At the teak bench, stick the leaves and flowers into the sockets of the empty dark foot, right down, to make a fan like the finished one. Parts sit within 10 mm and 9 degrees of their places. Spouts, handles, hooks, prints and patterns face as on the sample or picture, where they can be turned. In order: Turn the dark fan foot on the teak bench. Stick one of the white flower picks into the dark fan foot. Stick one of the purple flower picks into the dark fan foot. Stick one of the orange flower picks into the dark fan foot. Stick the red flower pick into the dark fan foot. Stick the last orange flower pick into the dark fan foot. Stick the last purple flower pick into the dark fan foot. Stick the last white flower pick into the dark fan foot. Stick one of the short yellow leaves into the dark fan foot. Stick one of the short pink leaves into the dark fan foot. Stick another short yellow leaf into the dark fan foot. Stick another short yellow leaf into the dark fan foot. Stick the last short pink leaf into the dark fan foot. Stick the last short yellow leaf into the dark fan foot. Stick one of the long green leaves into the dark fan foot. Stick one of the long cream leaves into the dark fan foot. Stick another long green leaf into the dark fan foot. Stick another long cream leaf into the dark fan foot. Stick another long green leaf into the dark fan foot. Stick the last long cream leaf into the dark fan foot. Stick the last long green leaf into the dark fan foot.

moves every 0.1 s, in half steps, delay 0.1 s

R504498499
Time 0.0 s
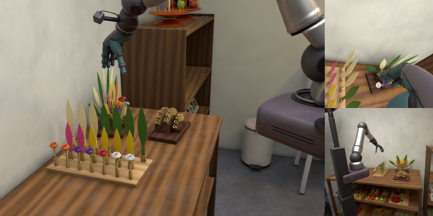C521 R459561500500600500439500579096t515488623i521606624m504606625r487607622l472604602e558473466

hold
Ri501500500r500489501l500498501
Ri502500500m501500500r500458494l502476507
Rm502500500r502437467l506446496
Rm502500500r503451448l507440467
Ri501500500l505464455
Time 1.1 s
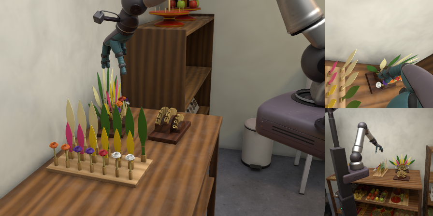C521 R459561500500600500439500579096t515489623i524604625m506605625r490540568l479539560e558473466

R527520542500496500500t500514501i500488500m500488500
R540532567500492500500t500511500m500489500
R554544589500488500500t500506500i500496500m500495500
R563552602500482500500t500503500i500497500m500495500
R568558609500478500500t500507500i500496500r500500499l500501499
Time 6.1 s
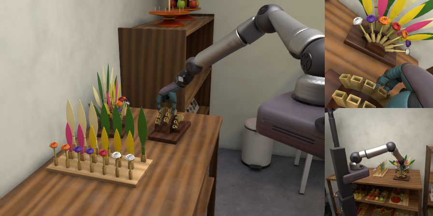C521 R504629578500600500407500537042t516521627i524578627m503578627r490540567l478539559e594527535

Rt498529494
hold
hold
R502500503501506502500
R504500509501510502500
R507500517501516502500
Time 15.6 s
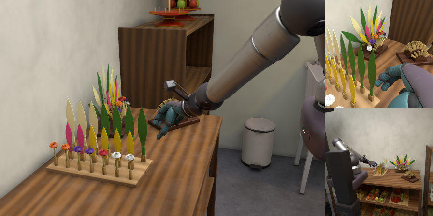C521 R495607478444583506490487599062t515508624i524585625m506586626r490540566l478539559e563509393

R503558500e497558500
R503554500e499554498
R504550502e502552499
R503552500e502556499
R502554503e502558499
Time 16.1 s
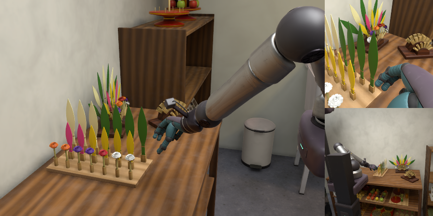C521 R495619478444583506490487599062t515508624i524585625m506586626r490540566l478539559e562521393

R503556500e500560497
R501554502e499558498
R503550500e502554499
R503548500e504550499
R504540502e509546499
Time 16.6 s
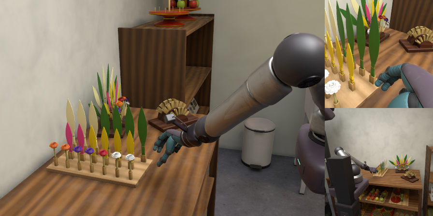C521 R495631478444583506490487599062t515508624i524585625m506586626r490540566l478539559e562533393

R501526502
hold
R501502502
hold
hold
R494496499500502503500t500512500i500488500m500488500
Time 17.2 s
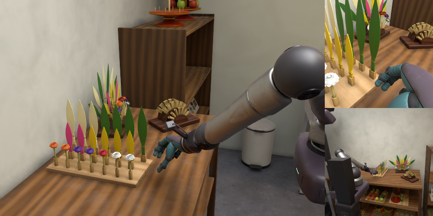C521 R495635478444583506490487599062t515508624i524585625m506586626r490540566l478539559e563539393

R487490495498506504500
R476488490496514508500t500504500i500498500m500498499
R471490487494520512500t501514498i499494499m500494498r500500498l501500499
R463494482494526516500t500502500i500498500m500497500r499500500l501500500
R457498481492532520500t501513498i500491499m500491499r500500499l500500499
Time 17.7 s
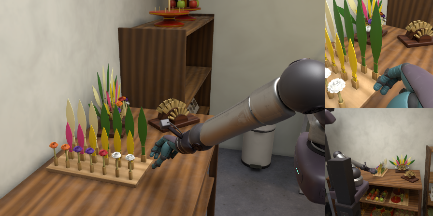C521 R490634476441580508499489599036t515523624i523574625m506574624r490540565l479539559e564544388

R453500479492534523500t499496501i501501501m500500501r500500501l500500501
R452502478492534523500
R456504480492532520500
R461508484493528517500i500501500
R466510490495522513500t500499500
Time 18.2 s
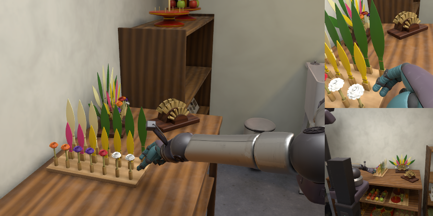C521 R480634472433572519524496597037t515521625i524573626m506573625r490540566l479539560e569572374

R473512497495514511500
R483508500
hold
hold
R501500502500500500500
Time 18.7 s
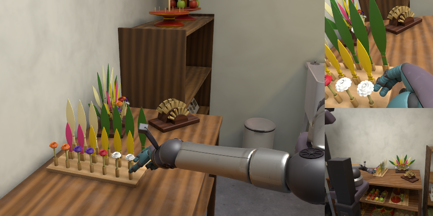C521 R475635471431568523532500595038t515520625i524573626m506573625r490540566l479539560e568583374

hold
hold
R498506511
R491514519
R481526526
R475532523
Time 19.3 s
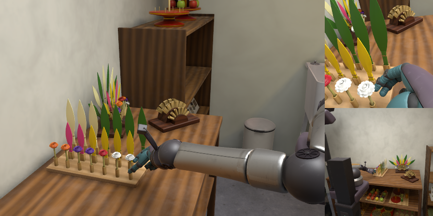C521 R474637473431568523532500595038t515520625i524573626m506573625r490540566l479539560e567584375

R468536520
R466536517
R469530512
R475524510
R486514505
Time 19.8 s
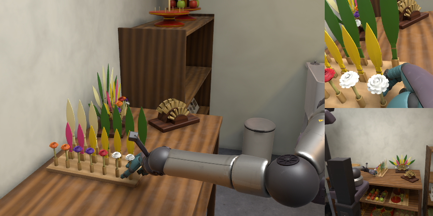C521 R467645477431568523532500595038t515520625i524573626m506573625r490540566l479539560e560591381

hold
hold
hold
Rt501509500i497494500m498493500
Rt502519499i498494501m497490499
Rt502519499i499491500m498490499
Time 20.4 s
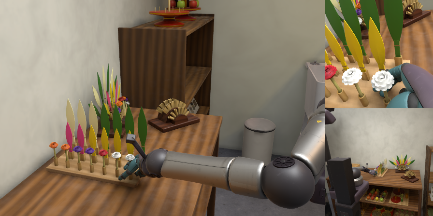C521 R466646477431568523532500595035t515522625i523572626m506571626r490540566l479539560e560592382

Rt502516498i500489499m500489498
Ri499488497m501489497
Ri499488497m501489497
Ri499489496m500492496
Rm500495497
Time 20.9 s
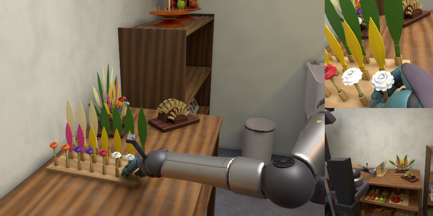C521 R466646477431568523532500595000t518544623i521556624m504553622r490540566l479539560e560592382

Rm500493496
Rm501491496
R503498500m501490495
Rm500492496
Rm500495497
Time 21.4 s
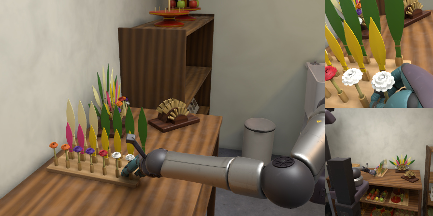C521 R466646477431568523532500595000t517542624i521553623m505546619r490540566l479539560e560592382

Rm499501500
R510498500m500503501
R524498500500496500500m500504501
R543498499500492500500m499504502
R560498499500486500500m499504502
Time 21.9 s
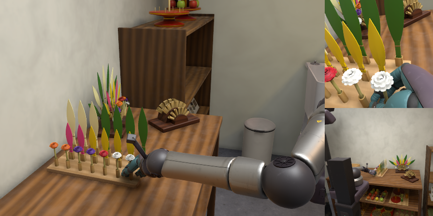C521 R467646477430568523531500595000t517541624i521552623m506546619r490540566l479539560e560591381

R573498499500484500500m499504502
R579498497500484500500m498501500
R582500498500484500500m499498498
R584500497500484500500m500494495
R582500498500484500500m502491494
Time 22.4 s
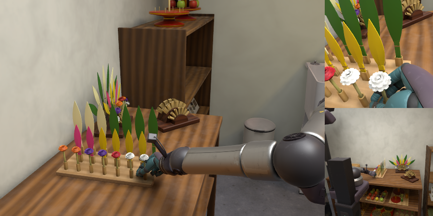C521 R480646476428568515521500598000t517541624i521552623m503551622r490540566l479539560e563575378

R582498498500484500500m502491494
R581498496500484500500m501493497
R580496495500486500500m501496499
R574498494500486500500m500501503
R565498495500488500500m500506504
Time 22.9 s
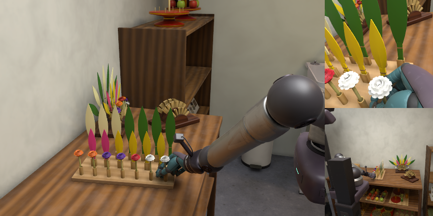C521 R497646475427568508510500600000t517541624i521552623m505543618r490540566l479539560e560550389

R552500497m499508504
Rm499509502
Rm499505499
R506498501m500501498
Rm501493495
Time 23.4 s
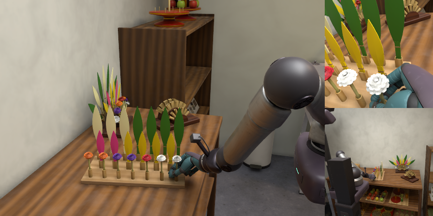C521 R506646474427568504504499600000t517541624i521552623m504555623r490540566l479539560e559544393

Rm501489494
Rt498494500i501506501m502502502
R502498499500502500500t498479501i503520503m503524506
R499498498500504500500m503529506
R495498496500506500500i502513501m501516502
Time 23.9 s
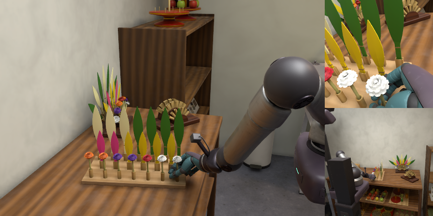C521 R506646474427568504505499600011t516534624i522560624m506560624r490540566l479539560e559544393

R495498496500508500500m499502500
R498500497m499497499
R499500498
R500498500498502501500
R500498500498502501500m500499500
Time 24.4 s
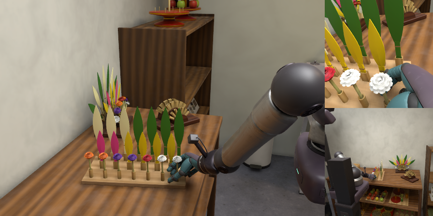C521 R505646473427568507509499600038t515520625i524573626m506574625r490540566l479539560e562546389

hold
hold
hold
R508492501
R517484500
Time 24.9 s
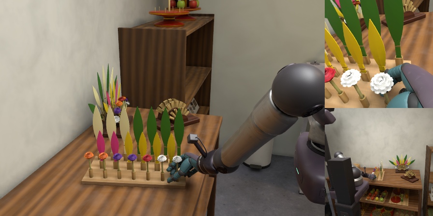C521 R505646473427568507510500600038t515520625i524573626m506573625r490540566l479539560e562546389

R536468499
R552452497500498497500e544452493
R565436495502494489500e564426496
R571426493503490476500
R569426493503486466500
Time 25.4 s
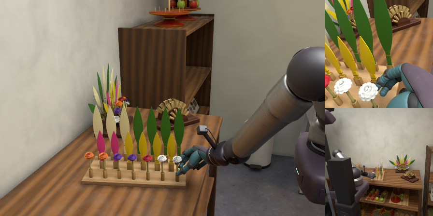C521 R513637472429571506508499600038t515520625i524573625m506573625r490540566l479539560e568538389

R560432491504482460500
R545440490504482460500
R529446489503484463500
R497450492503484463500
R467456499505484462500
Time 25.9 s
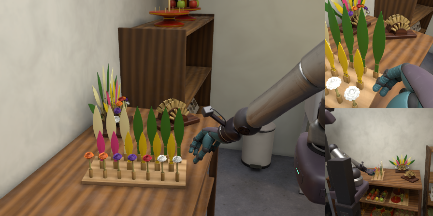C521 R524625470450587501495496600038t515520625i524573626m506573625r490540566l479539560e587522389

R439462507505482459500
R425468512504482458500
R417472515503482456500
R416476516503482456500
R417480515505482459500
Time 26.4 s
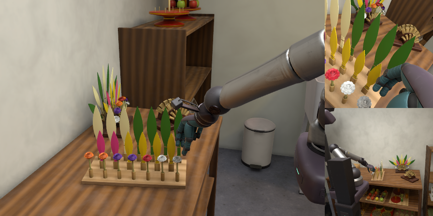C521 R512618471478598499482497598038t515520625i524573625m506573625r490540566l479539560e585522391

R423486513504482465500
R437496511503488473500
R454506508501492484500
R475508506
R490504503
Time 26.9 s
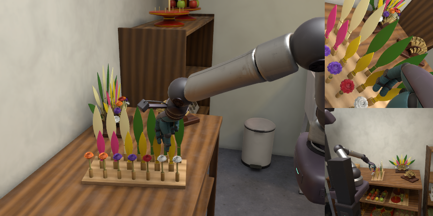C521 R498617473500600500472499596038t515520625i524573625m506573625r490540566l479539560e571526397

hold
hold
hold
R502514499
R502530496
R503546498
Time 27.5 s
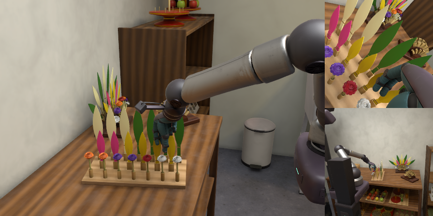C521 R497619473500600500471499596038t515520625i524573625m506573625r490540566l479539560e570527397

R503552500
R504548502
R503536500
R503520500
hold
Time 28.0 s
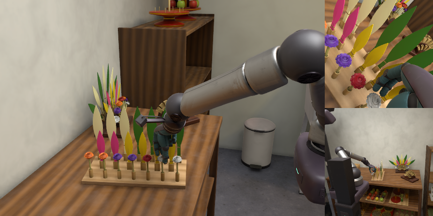C521 R497628473500600500471499596038t515520625i524573625m506573625r490540566l479539560e566532396

hold
hold
Rt501510500i497494500m498493500
Rt501514500i498495501m497493500
Rt501514499i499494500m498493499
Rt501515498i500493499m499492498
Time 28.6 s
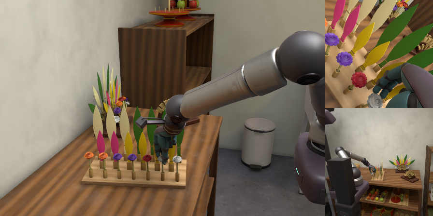C521 R497629473500600500471499596026t516528625i522569626m504568626r490540566l479539560e565532396

Rt501519496i500491499m500491498
Rt501520494i500491498m500491497
Rt500521494i499490497
Ri499490497m501493497
Rt499521494
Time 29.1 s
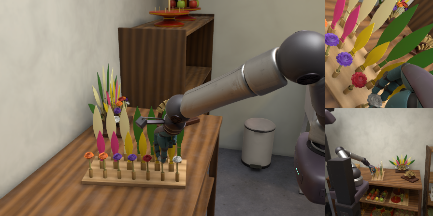C521 R497629473500600500471499596017t516535625i523568626m502565625r490540566l479539560e565532396

Rt498521493
hold
hold
R501484502
R501466502
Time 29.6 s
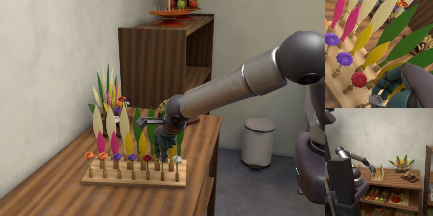C521 R497629473500600500471500596015t513537625i523568626m503567625r490540566l479539560e565532396

R503438500
R505414504
R509390513
R517374527
R526368540
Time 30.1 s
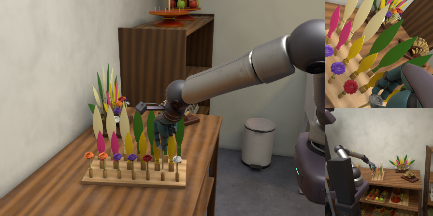C521 R498613474500600500471499596015t512537625i523568626m503567625r490540566l479539560e573523398

R533368550
R538372556
R539374561
R540376563
R540376563500500497500
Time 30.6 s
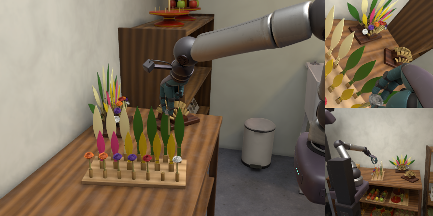C521 R503589483500600500471499596015t512537625i523568626m503567625r490540566l479539560e582513405

R535376563501496492500
R529376565502492486500
R520380576507484478500
R513390587508480470500
R503416601510478466500e444504560
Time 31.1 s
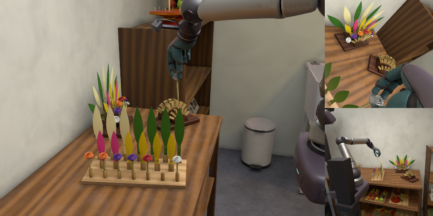C521 R510563496506600502467500595015t512537625i523568626m503567625r490540566l479539560e588505416

R494446612510476466500e424516562
R482490619510476466500
R473528620510476466500
R465562613510476466500
R460584605510476466500
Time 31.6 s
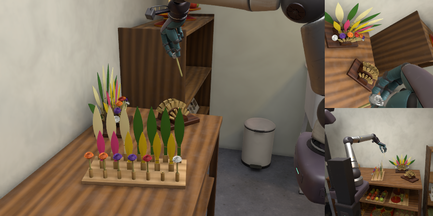C521 R509554519530595512453504588015t512537625i523568626m503567625r490540566l479539560e573508429

R459600593510476466500
R456610583510478469500
R456616576510478469500
R455618571510478469500
R457620570510476469500
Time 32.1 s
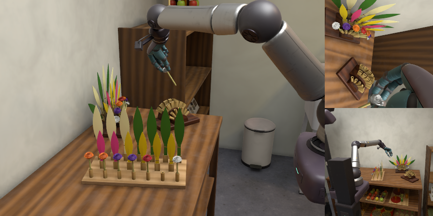C521 R500573539549584524441512580015t512537625i523568626m503567625r490540566l479539560e554522442

R457622567510476469500
R462622567510476469500
R462622567510478469500
R464624567508478470500
R466622569509480471500
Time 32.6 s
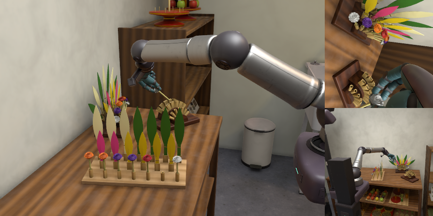C521 R491598554562568539432522570015t512537625i523568626m503567625r490540566l479539560e541541454

R473614569507484478500
R482602564506488484500
R494578553
R504556539502494496500
R506528523
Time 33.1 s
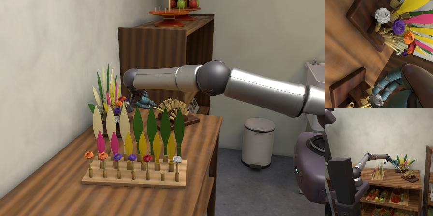C521 R486620568568556548429530564015t512537625i523568626m503567625r490540566l479539560e536563468

R504512509
hold
hold
hold
hold
hold
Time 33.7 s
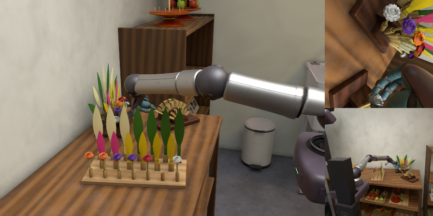C521 R486624570567555550428530563015t512537625i523568626m503567625r490540566l479539560e536566471

hold
R503498498
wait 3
R507504507499504498500
R514508512499506498500
R521516519496506498500
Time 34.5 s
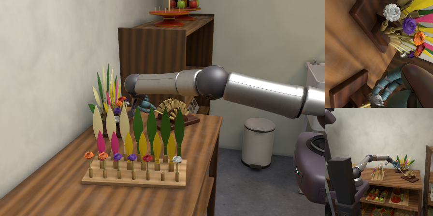C521 R487624571568555549429531564015t512537625i523568626m503567625r490540566l479539560e536566471

R525518521
R527518520e501510509
R528518519500500500500e499510498
R530520518e498508497
R533522518
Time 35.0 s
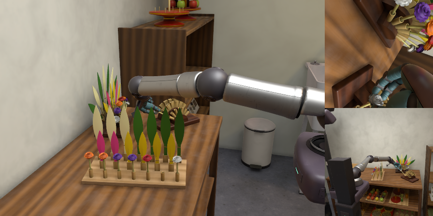C521 R491628575569555547431532565015t512537625i523568626m503567625r490540566l479539560e536568474

R534522520
R532520521
R525516514
R517510510
hold
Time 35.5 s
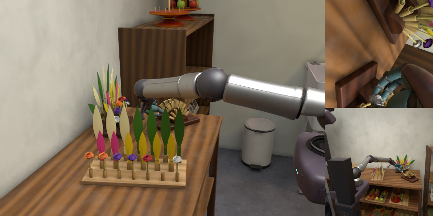C521 R496632578569555547430532564015t512537625i523568626m503567625r490540566l479539560e536568473

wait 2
R503498500t500507498i499493499m501494498
R499494496t500502499i500498499m500498499
R491484487500502500500t500499500i500501500m500501500
R481470477500504503500t500498500i500504500m499503500
R475446461500508510500t500497500i500505500m499505500
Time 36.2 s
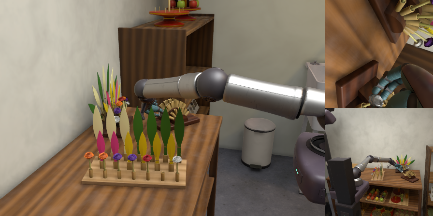C521 R496632578569555547431532565018t512535625i523568626m503568625r490540566l479539560e536568473

R478428449500516517500t502483499i500511499m501512500
R483412438500522524500t503485499i500505499m503507500
R490406431498528528500t502490499i500499500m503500500
R492404427498532531500t501497500m502496500
R494406423496532532500m501497500
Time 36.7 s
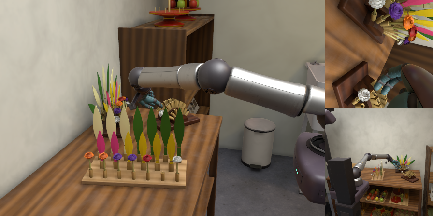C521 R491618567567564539435524572041t514520624i523576625m505577625r490540566l479539560e536559466

R494414416497532534500t501500500
R494422409499532533500
R492440403498532531500
R492456403498530528500
R493470414498522521500
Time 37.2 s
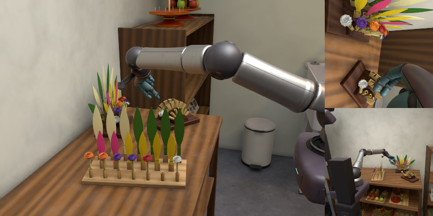C521 R489602549557579524449511585039t515520624i523573626m506574625r490540566l479539560e539545453

R494478430499514513500
R498486452
R500492473500504503500
R502496489
hold
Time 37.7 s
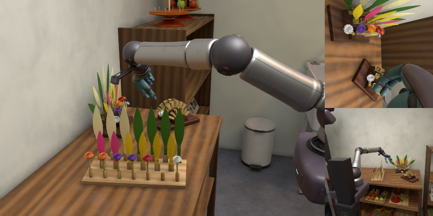C521 R487597535551585517457507590039t515520624i523573626m506574625r490540566l479539560e541540443

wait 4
R502500503
hold
hold
hold
B501501500
B508506500
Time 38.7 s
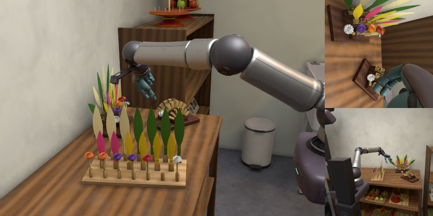C521 R487597534550585517458507590039t515520624i523573626m506574625r490540566l479539560e541540443

B520516500
B531525500
B536529500
B533527500
B523519500
